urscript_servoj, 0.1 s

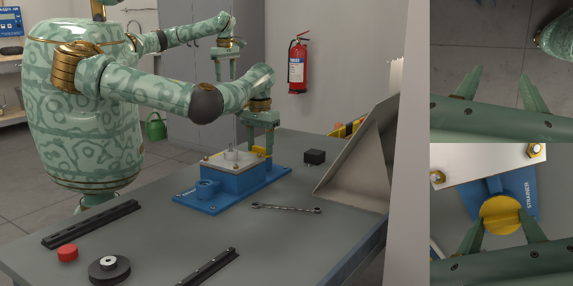R joints 80 13 -79 80 -146 115 157, 513 -38 77, 0 0 -100, -76 65 0, 55. L joints 89 80 -70 102 137 -128 18, 420 462 212, 0 0 -100, -77 -63 0, 60. Torso joints 330. Base. Camera 415 -1245 491, -3 95 -31, 100 2 -4
servoj([1.4003, 0.2327, -1.3762, 1.3973, -2.5484, 2.0121, 2.7400]) # right
rq_move(127) # right
servoj([1.5572, 1.3885, -1.2168, 1.7886, 2.3954, -2.2418, 0.3167]) # left
rq_move(116) # left
set_torso([0.330])
set_base([0.000, 0.000, 0.0000])

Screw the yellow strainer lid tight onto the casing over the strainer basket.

servoj([1.4025, 0.2342, -1.3723, 1.3919, -2.5388, 2.0113, 2.7257]) # right
rq_move(106) # right
servoj([1.5567, 1.3890, -1.2167, 1.7886, 2.3950, -2.2411, 0.3158]) # left
set_base([0.000, 0.000, 0.0004])
